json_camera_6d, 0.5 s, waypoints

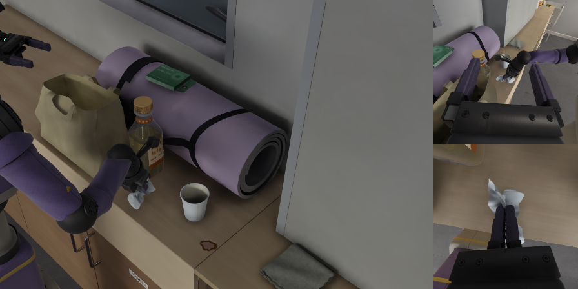R -200 112 1367, 16 47 87, 89 31 -33, 2. L -432 -215 1218, 95 27 -16, -30 64 -71, 68. Camera 1934, 3 -76 -65
{"right": {"position": [-0.200, 0.112, 1.367], "rotation": [0.421, -0.829, 0.368, 0.894, 0.309, -0.326], "gripper": 0.002}, "left": {"position": [-0.432, -0.215, 1.218], "rotation": [0.087, -0.720, -0.688, -0.296, 0.641, -0.708], "gripper": 0.068}}

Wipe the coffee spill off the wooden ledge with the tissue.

{"right": {"position": [-0.200, 0.106, 1.361], "rotation": [0.428, -0.826, 0.367, 0.890, 0.314, -0.331], "gripper": 0.000}, "left": {"position": [-0.432, -0.215, 1.218], "rotation": [0.087, -0.720, -0.689, -0.296, 0.641, -0.708], "gripper": 0.068}}
